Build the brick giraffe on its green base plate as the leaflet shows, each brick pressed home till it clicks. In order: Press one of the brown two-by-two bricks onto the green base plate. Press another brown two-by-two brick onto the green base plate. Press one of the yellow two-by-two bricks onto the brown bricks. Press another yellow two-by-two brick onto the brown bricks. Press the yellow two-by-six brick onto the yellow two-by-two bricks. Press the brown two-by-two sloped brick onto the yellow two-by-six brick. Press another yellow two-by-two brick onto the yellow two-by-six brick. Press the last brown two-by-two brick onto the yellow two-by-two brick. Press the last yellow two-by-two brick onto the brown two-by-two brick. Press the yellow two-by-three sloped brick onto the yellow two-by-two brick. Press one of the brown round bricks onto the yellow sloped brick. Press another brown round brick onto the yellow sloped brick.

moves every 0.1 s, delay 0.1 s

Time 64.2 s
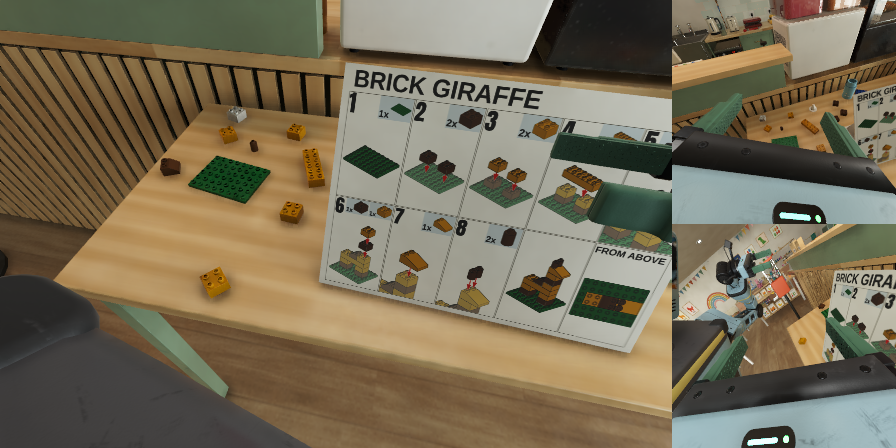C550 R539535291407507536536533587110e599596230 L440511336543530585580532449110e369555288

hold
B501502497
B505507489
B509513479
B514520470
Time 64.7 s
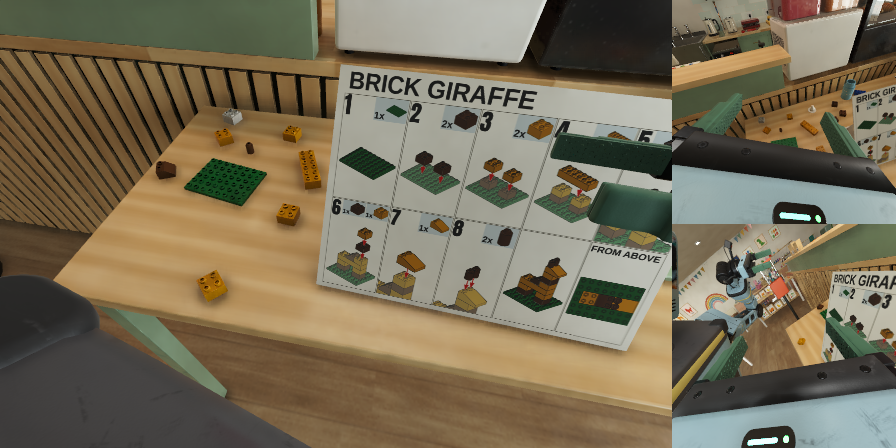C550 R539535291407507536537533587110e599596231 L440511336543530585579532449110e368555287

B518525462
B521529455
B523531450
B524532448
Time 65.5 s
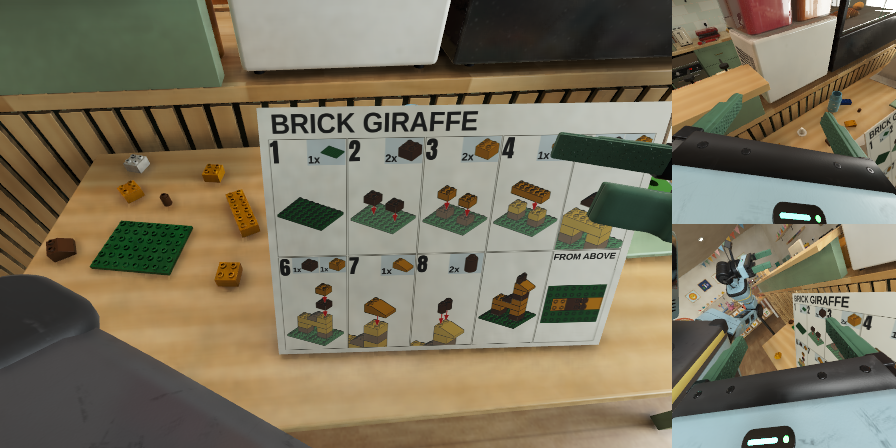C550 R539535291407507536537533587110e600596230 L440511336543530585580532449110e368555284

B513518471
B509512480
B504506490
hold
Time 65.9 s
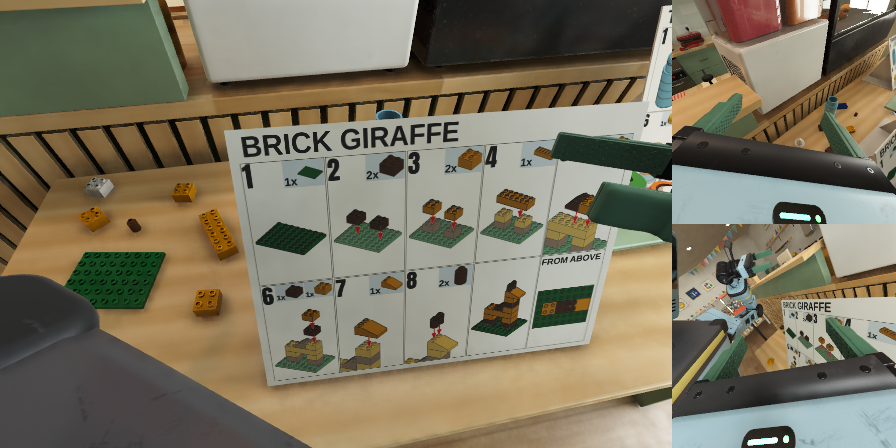C550 R539535291407507536537533587110e599596229 L440511336543530585580532449110e368555287

hold
hold
hold
L502521512493502502462
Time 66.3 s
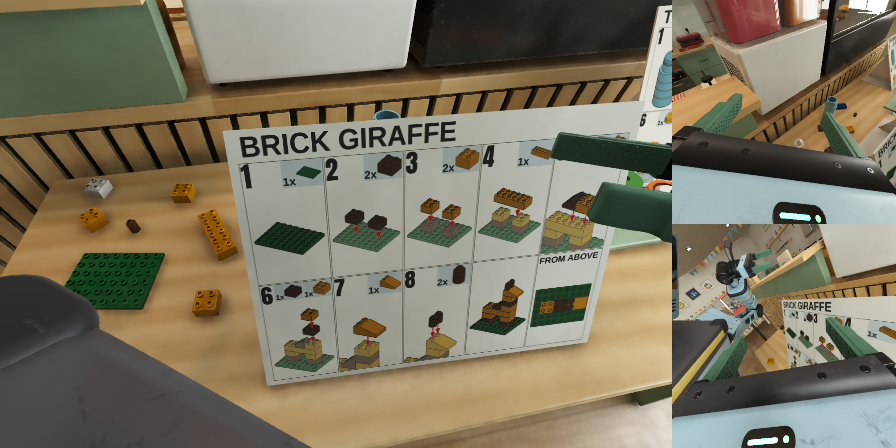C550 R539535291407507536536533587110e599596230 L440511336543530585579532449110e368555288

L505541523487504504500
L508549526484504505500
L510548524484503505500
L515546522485501505500
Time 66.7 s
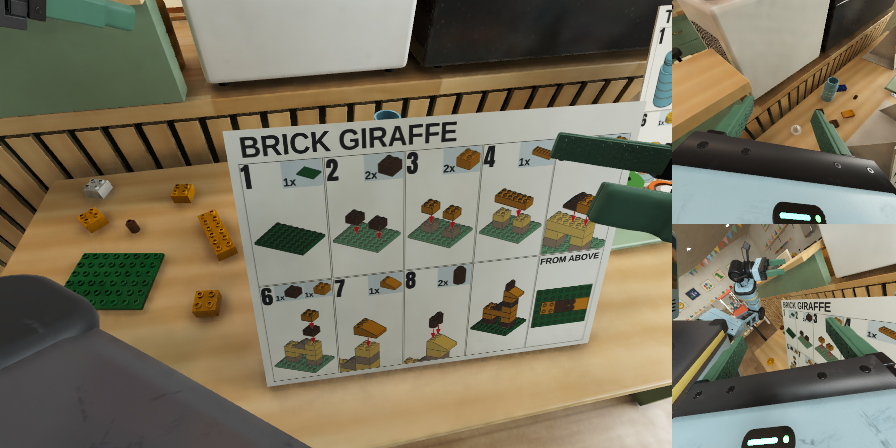C550 R539535291407507536537533587110e599596230 L443528345545548575575526439073e370559288

L519543520486500504500e491468496
L516531514491499502500e488457491
L510520508495498501500e492469494
L508515505496498500500e501493504
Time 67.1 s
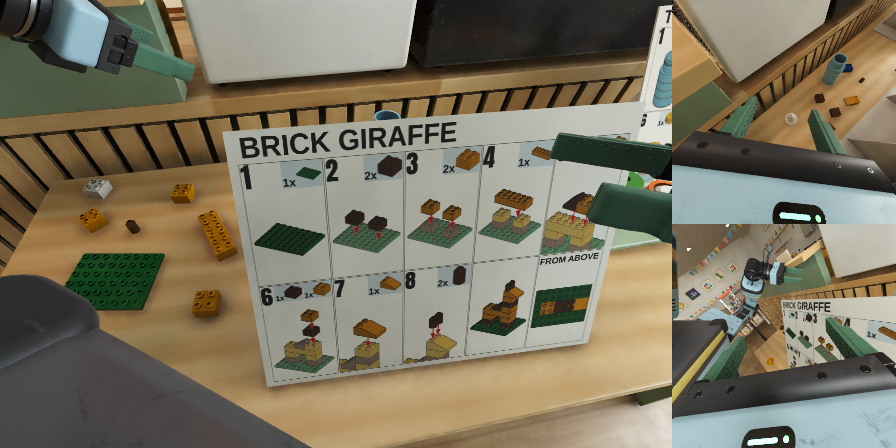C550 R539535291407507536537533587110e599596230 L449545353541563566574519436072e366547286

L509513506497499500500e508511512
L510514507497499500500e513518516
L512517508496499500500
L521527511495497500500
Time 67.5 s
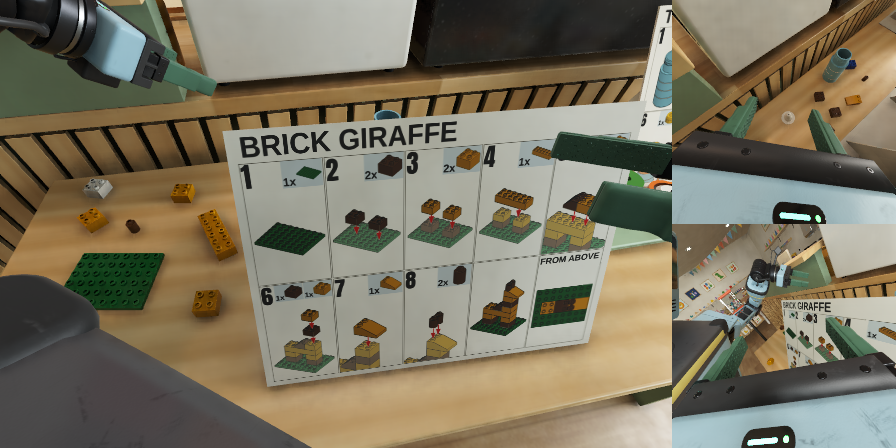C550 R539535291407507536537533587110e599596230 L454551356540566563575515436072e369549290

L529536514494495500500
L534538514493494500500
L536536511493494500500
L539533506492493500500e540520523
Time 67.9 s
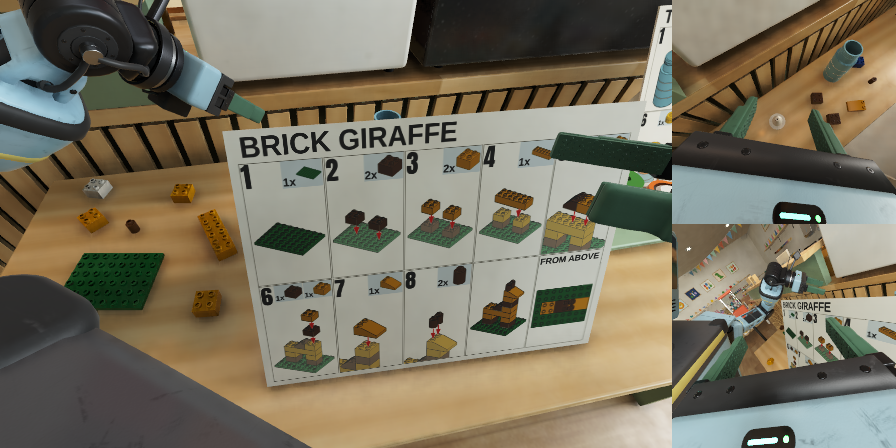C550 R539535291407507536537533587110e599596230 L467566361536572559580509440072e383563302

L541531501491492501500e544514523
L543529496490492502500
L542530494489492502500
L538533497490492502500
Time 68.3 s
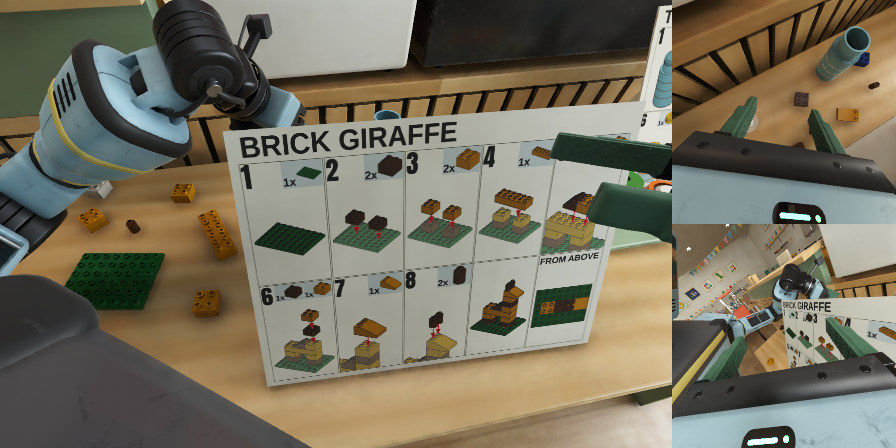C550 R539535291407507536537533587110e599596230 L485580361528581551586503449072e402571312

L529532500493494502500
L515519500
hold
hold
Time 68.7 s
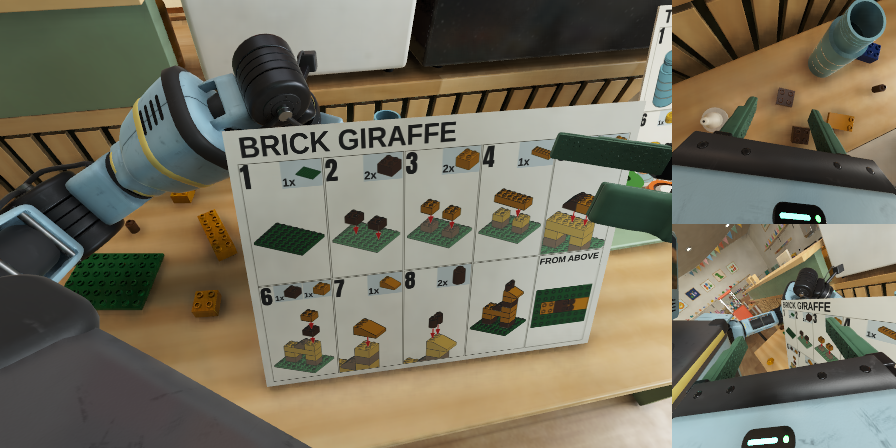C550 R539535291407507536536533587110e599596230 L495590361522586546590501455072e416576315

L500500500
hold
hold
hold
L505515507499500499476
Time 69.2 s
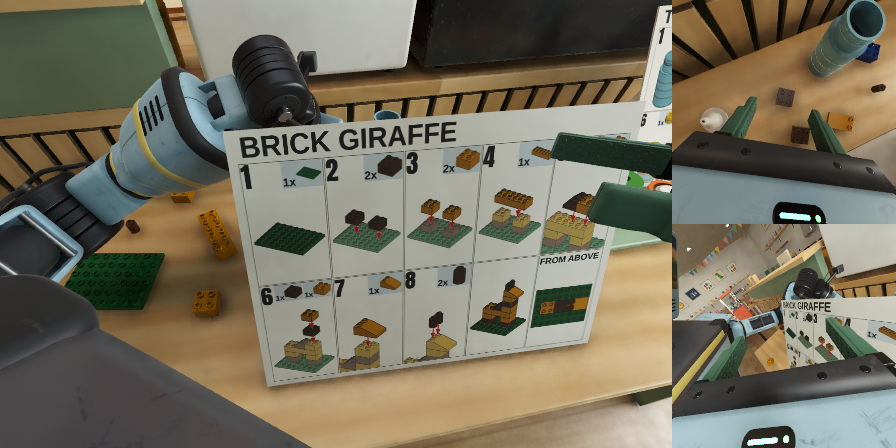C550 R539535291407507536536533587110e599596230 L495590361523586546589501455072e416576315

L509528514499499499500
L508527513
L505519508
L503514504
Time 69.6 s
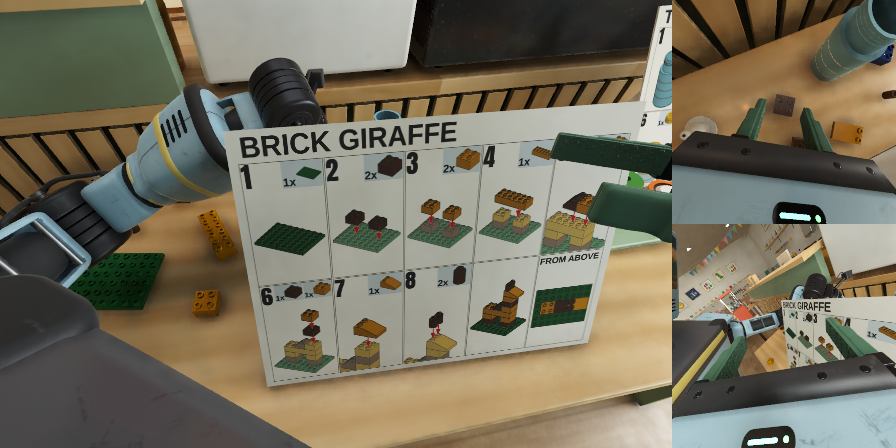C550 R539535291407507536537533587110e599596230 L498599365523586546590499456048e418579313

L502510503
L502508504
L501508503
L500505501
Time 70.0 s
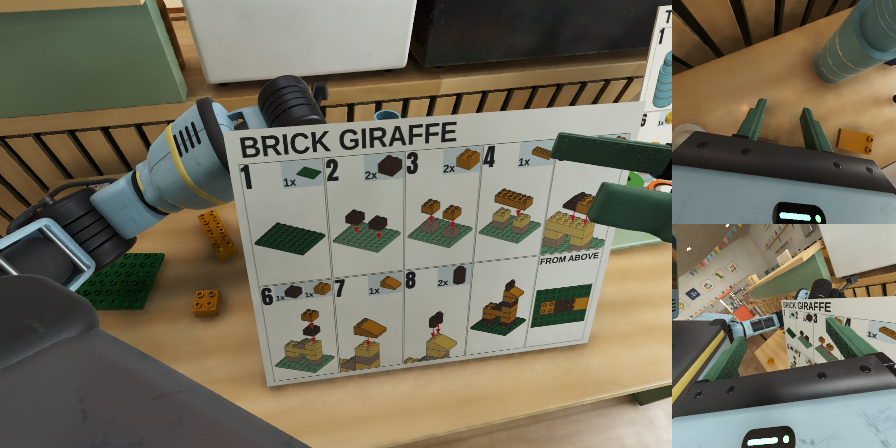C550 R539535291407507536536533587110e599596230 L499604367523586546590499456048e419581313

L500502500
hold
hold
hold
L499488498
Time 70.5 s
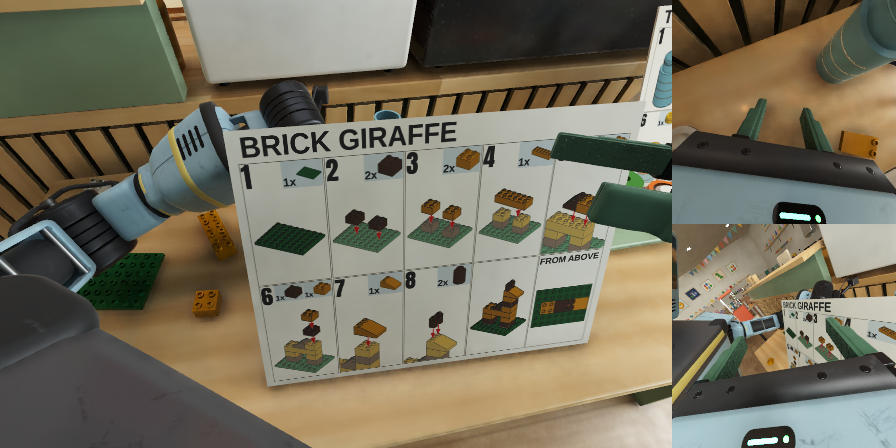C550 R539535291407507536536533587110e599596230 L499606367523586546590499456048e419582313

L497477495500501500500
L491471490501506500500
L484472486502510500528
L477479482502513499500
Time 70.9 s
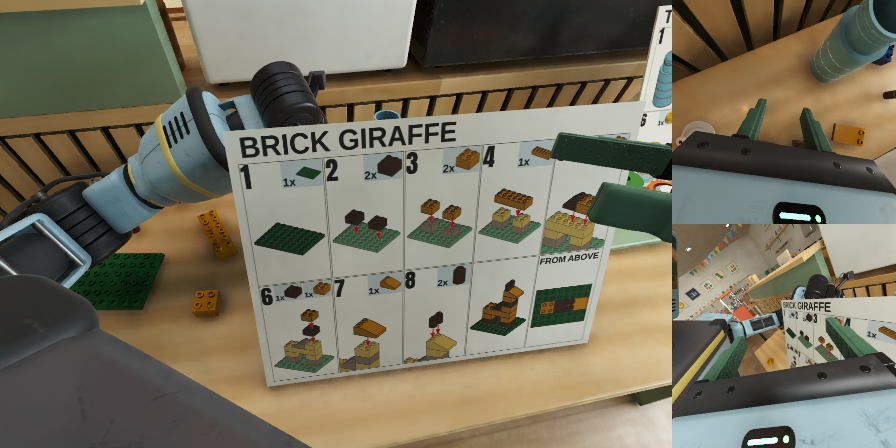C550 R539535291407507536536533587110e599596230 L497597365525585546588500452048e417579314

L473487479502516499500
L470488477502516499500
L470486476501514499500
L481491484500508499500
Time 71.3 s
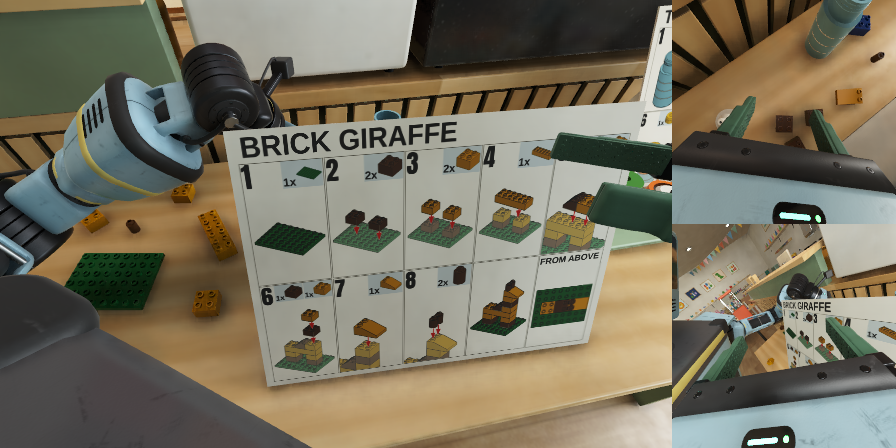C550 R539535291407507536536533587110e599596230 L486590356536583542576501435076e400574309

L494497495
hold
L500501501500500500500
hold
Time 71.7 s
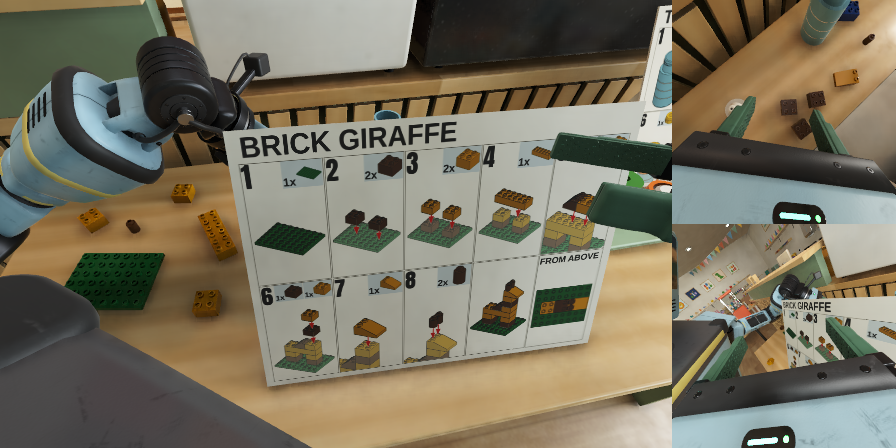C550 R539535291407507536536533587110e599596230 L481587352539583539571500429076e393572306

hold
hold
L504511500498494501466
L508522499497487503500
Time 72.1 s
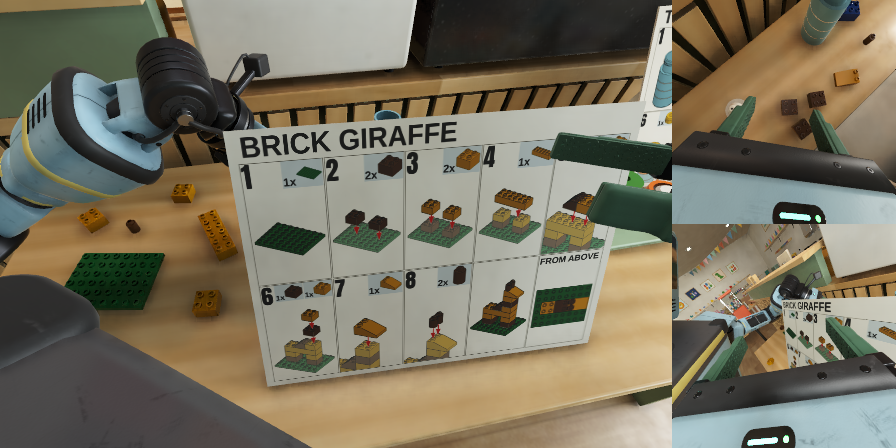C550 R539535291407507536536533587110e599596230 L481587352539583540571500429076e393572306

L510525498496485503500
L509522497496486503500
L507520498497490502500
L505517500499494501500
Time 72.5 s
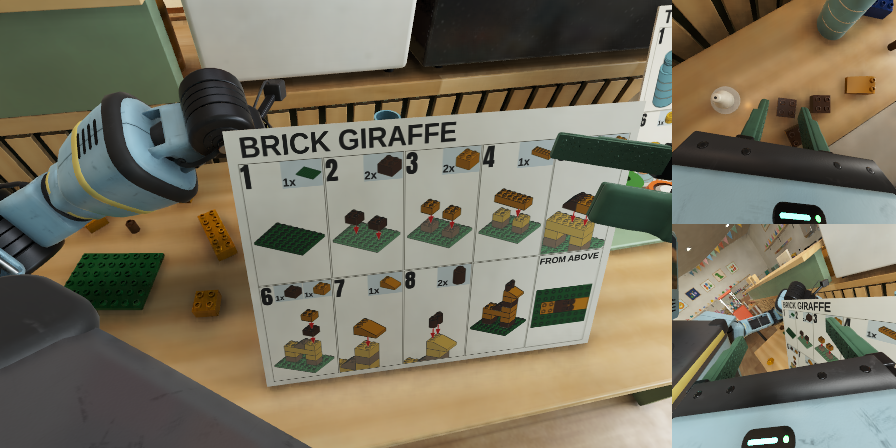C550 R539535291407507536537533587110e599596230 L485597351528587542584500445042e401578308

L503514502
L503511502500499500500
L502509502
L502508502
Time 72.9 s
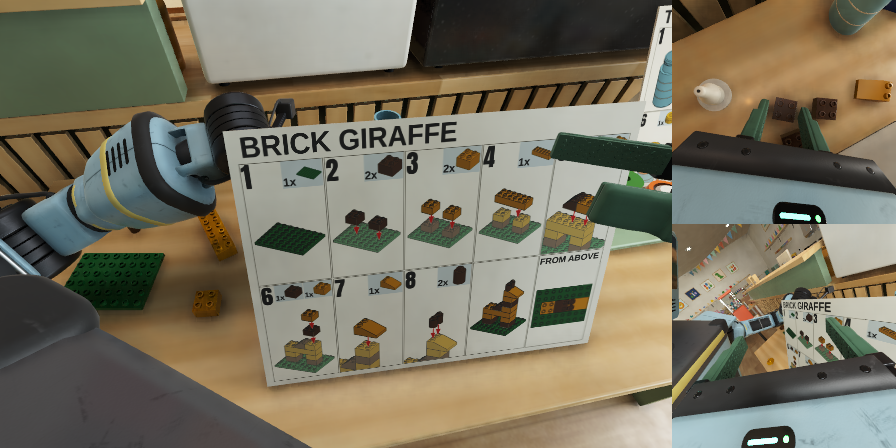C550 R539535291407507536537533587110e599596230 L487604352524587542587500450042e403581307

L501505502
hold
hold
hold
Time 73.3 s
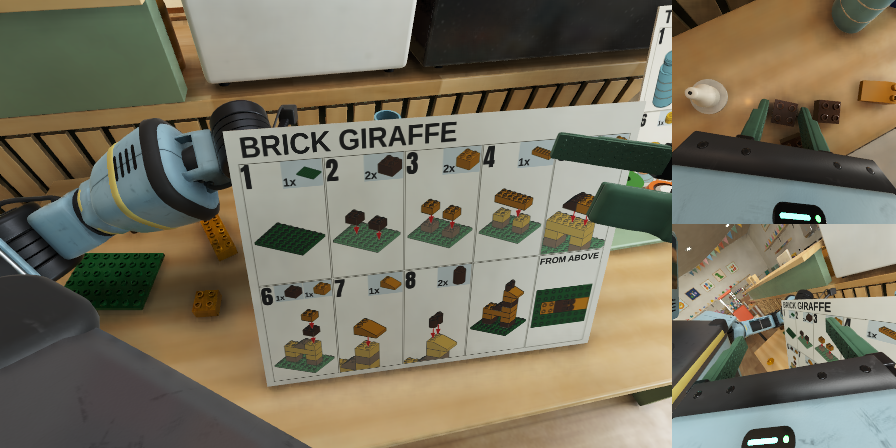C550 R539535291407507536536533587110e599596230 L487606352524587542587500450042e404581307

hold
L500502499
L501503498499500500460
L501503499499500500460
L501501500500500500460
L500500500500500500469
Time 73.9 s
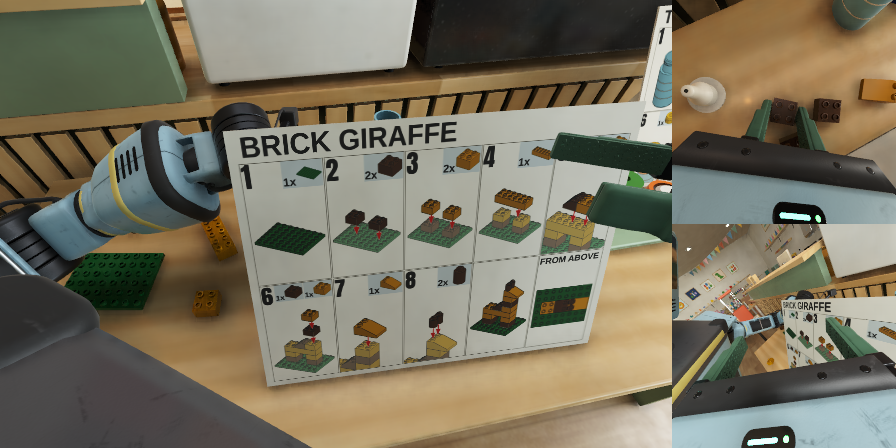C550 R539535291407507536536533587110e599596230 L487607352524588542587500450031e404582307

R500500499500500499500 L499498500
R503503494500502493500 L495487502
R506505489500504487500 L491474505501501500500
R507506487500505484500 L486472512501505500500
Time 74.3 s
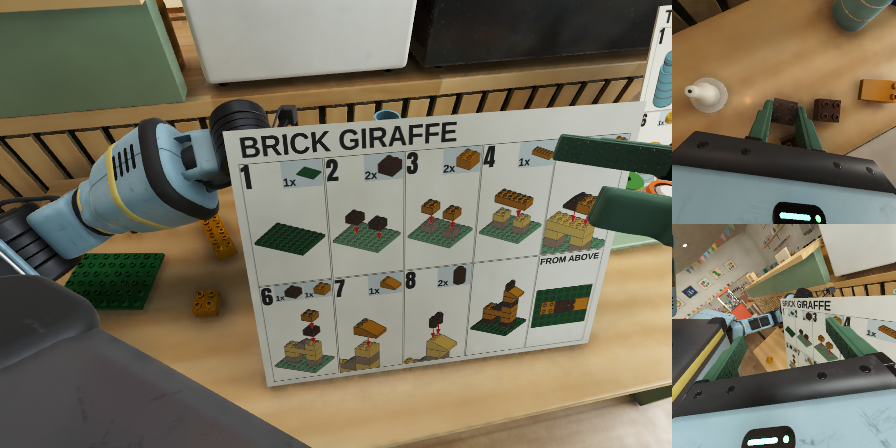C550 R540535290408511538539531587110e601595229 L486604352524588542587500450031e403581307

R507506487500505483500 L481475516500508500500
R508506487500504483500 L477475498500506500500
R509506485500504484500 L476475477500503500500
R509505482500504484500 L485485479
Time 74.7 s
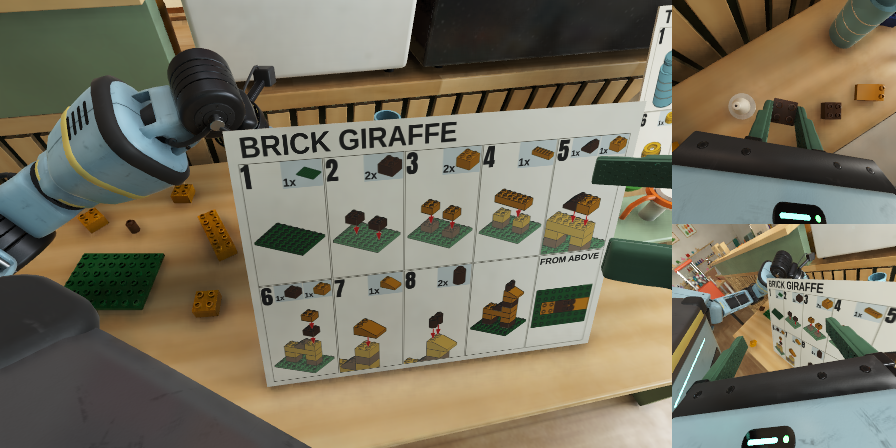C550 R543538284416533544552520583110e610586226 L478592355528587540582500443031e397574307

R510505481500505483500 L495495492
R512507482500505483500
R511506482500504485500
R506503488500502491500
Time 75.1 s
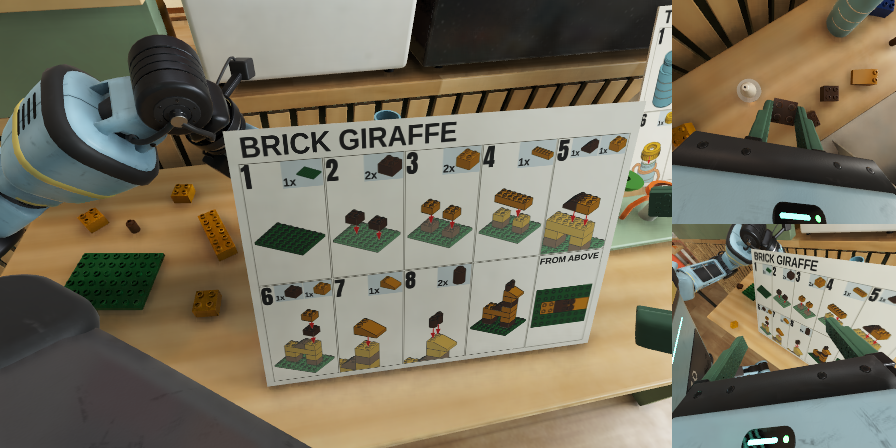C550 R548541276431552550561505579110e618577223 L474588350528587540582500442031e392571305

hold
hold
hold
B500499501
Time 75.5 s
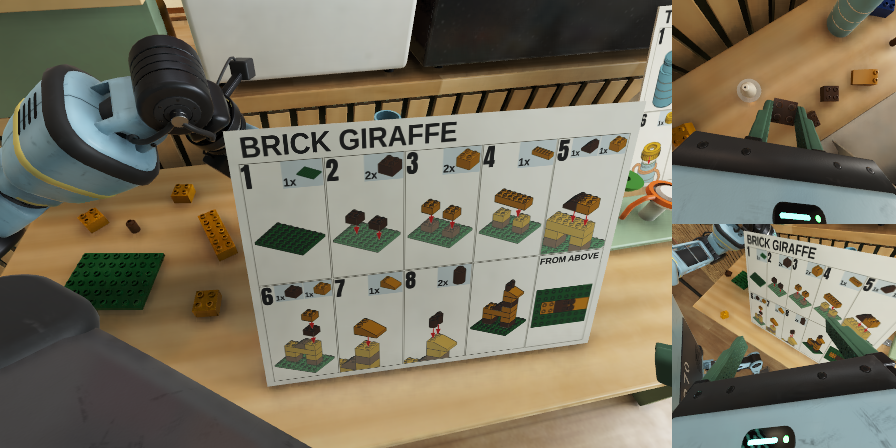C550 R549542274436557552563500578110e620574221 L475589350528587540582500442031e392571305

B499498507
B498495519
B496492533
B495489545
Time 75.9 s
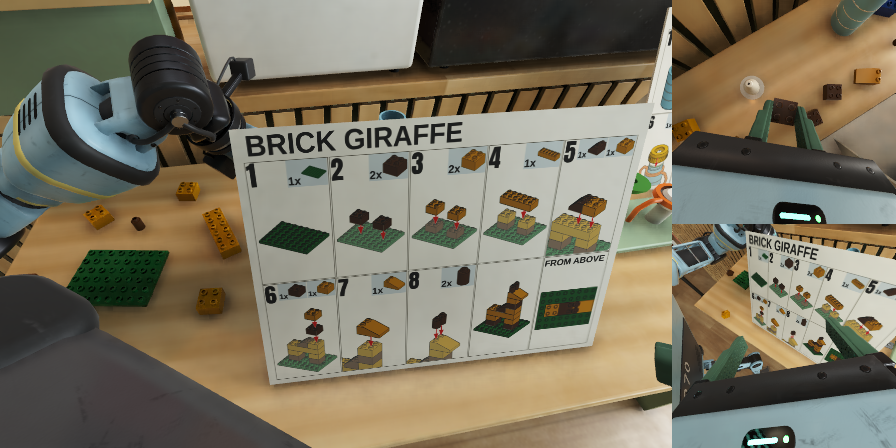C550 R549542274436557551563500578110e621574221 L475589350528587540582500442031e392571305

B495487555
B494484563
B493483569
B493482572
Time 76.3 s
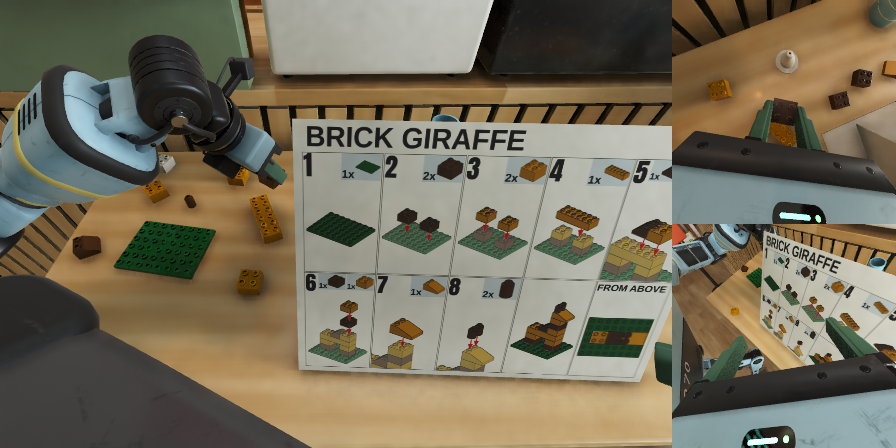C550 R549542274436557551563500578110e621574221 L475589350528587540582500442031e392571305

B493482573
B494482572
B494483567
B494485560
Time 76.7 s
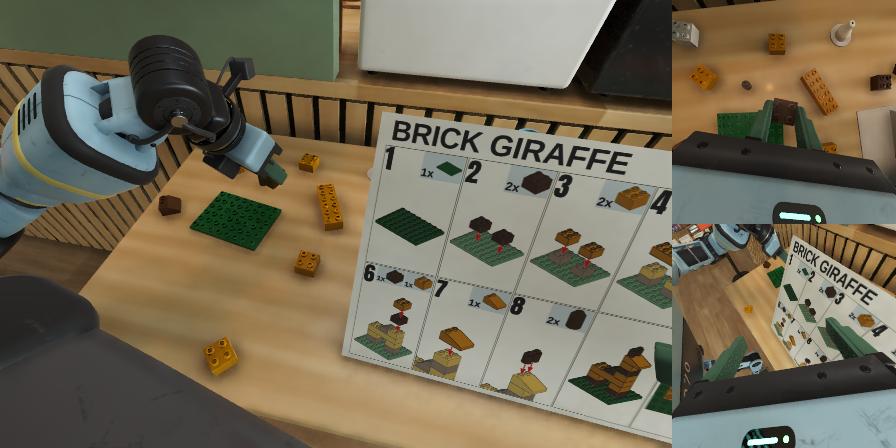C550 R549542274436557551563500578110e620574222 L475588350528587540582500442031e392571306

B495488550
B496491539
B497493527
B499496514
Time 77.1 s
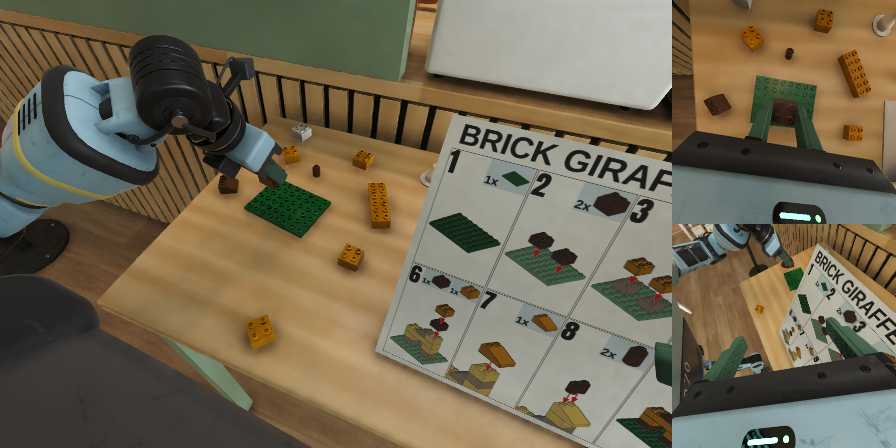C550 R549542274436557551563500578110e620574222 L475588350528587540582500442031e392571306

hold
hold
hold
hold
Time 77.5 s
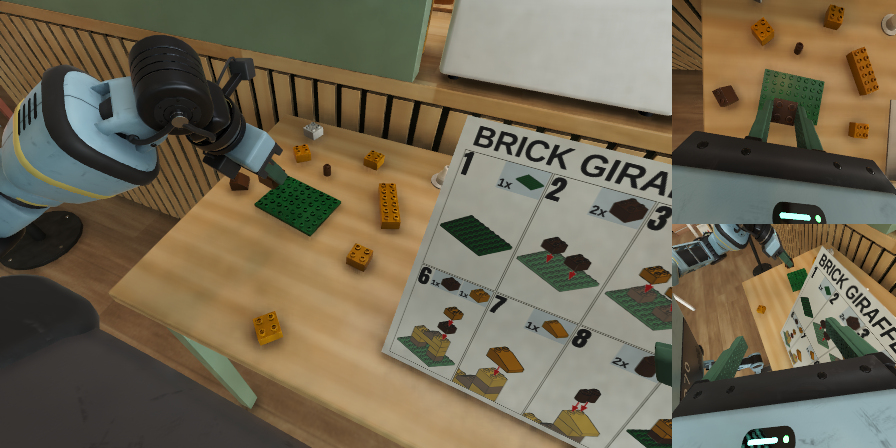C550 R549542274436557551563500578110e620574221 L475589350528587540582500442031e392571305

hold
hold
L499503501
L497517506500499500500
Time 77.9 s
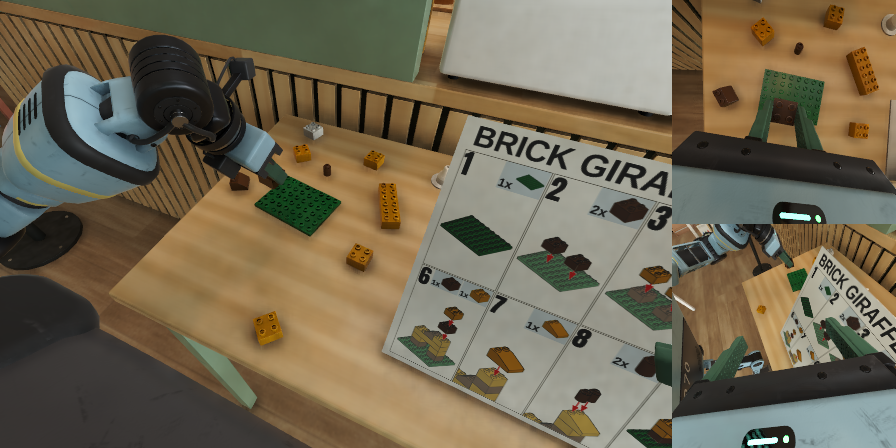C550 R549542274436557551563500578110e620574221 L475589350528587540582500442031e392571305

L495530510500498500500
L498529509
L501521506
L502511503
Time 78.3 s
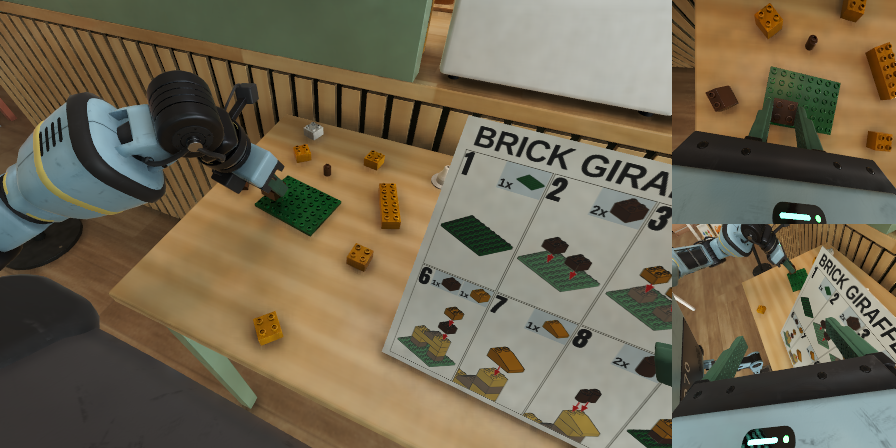C550 R549542274436557551563500578110e620574221 L474600353528587540583500444031e391574303

hold
L500500500500499500500
hold
hold
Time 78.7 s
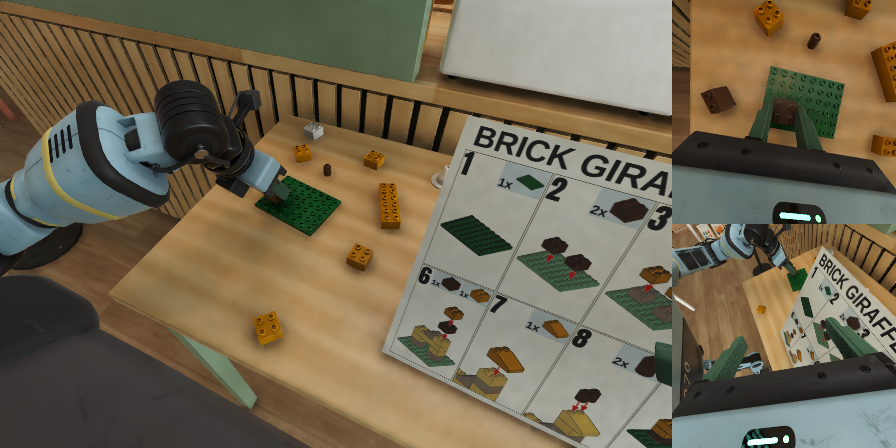C550 R549542274436557551563500578110e620574222 L474601354527587540583500444031e391575303

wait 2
L504501505502500502500
L507502510504500503500
L507503509505500504500
L505503506505500504500
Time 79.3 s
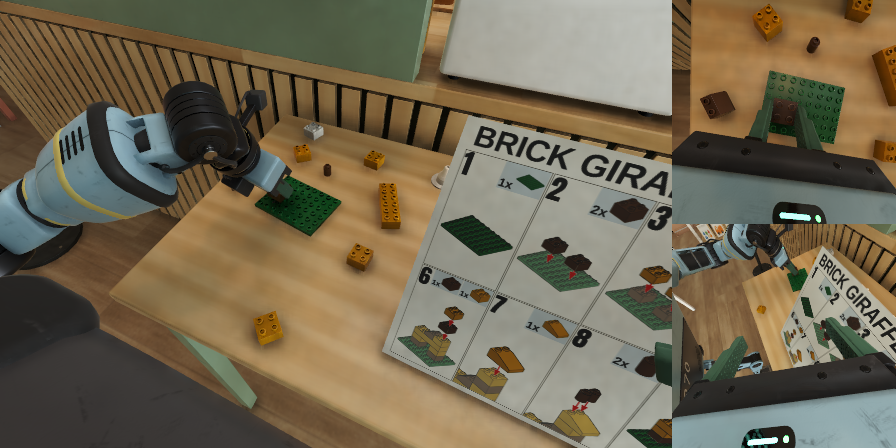C550 R549542274436557551563500578110e620574222 L475602356525587543583503444031e393576304

L503505503
L501507501500500501500
L500505500494500501500
L501502501489500501500
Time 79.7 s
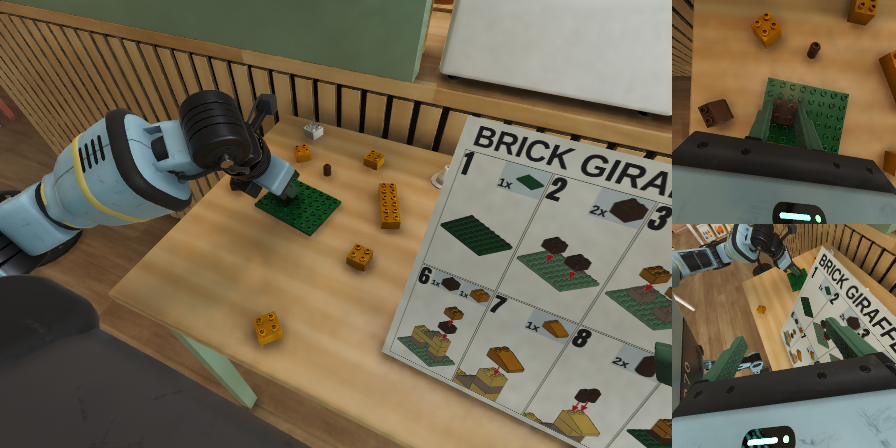C550 R549542274436557551563500578110e620574222 L477604358522586546583509445031e396578305

L501501502489500497500
L500501502493500492500
L498501501500500489500
L497501500506499490500
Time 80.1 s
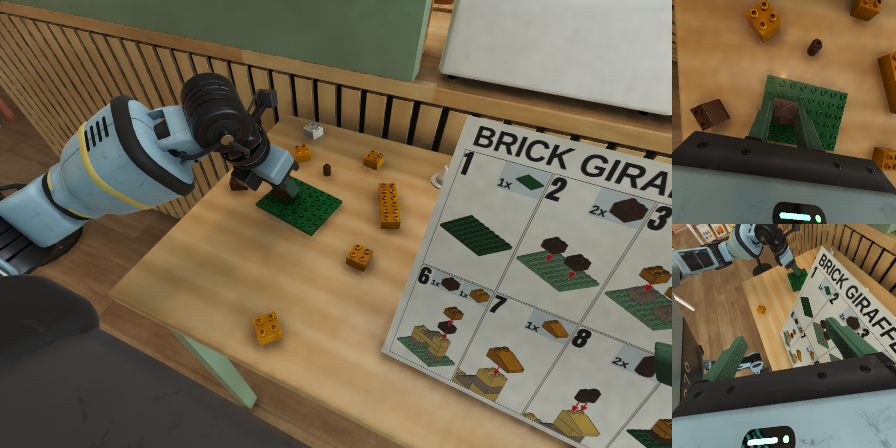C550 R549542274436557551563500578110e620574222 L477604358526590534583497444031e397577306

L497501499510500496500
L499501498511500503500
L500501498506500508500
L502502499499500509500
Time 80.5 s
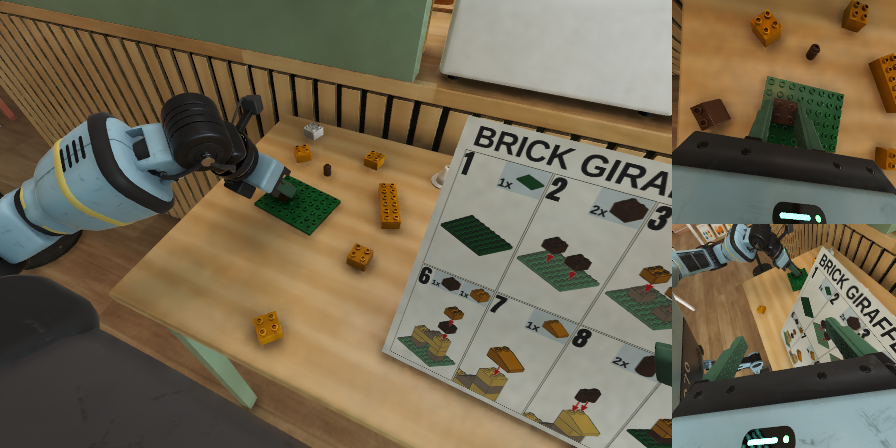C550 R549542274436557551563500578110e620574222 L476604358532583545583499444031e391578301

L502503500495500505500
L501505501494500499500
L500508501495500498500
L500510501497500500500
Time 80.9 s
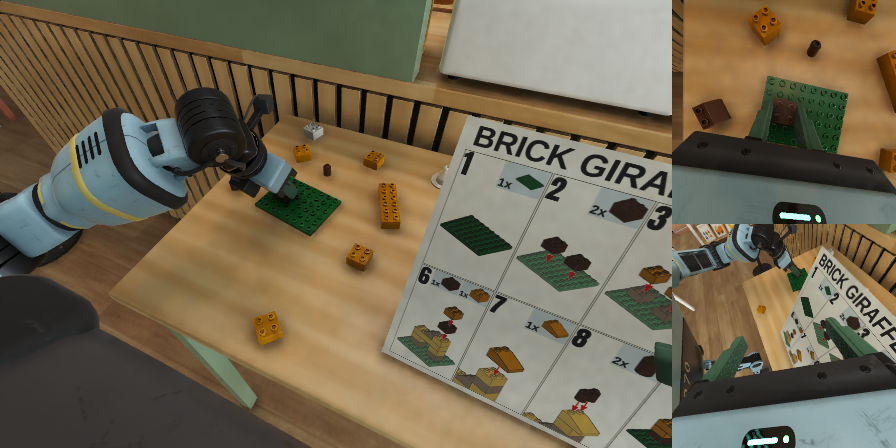C550 R549542274436557551563500578110e620574222 L477605358527587541583501444031e395578304

L500510501499500500500
L499511500501500499500
L499511500500500500500
L500511500
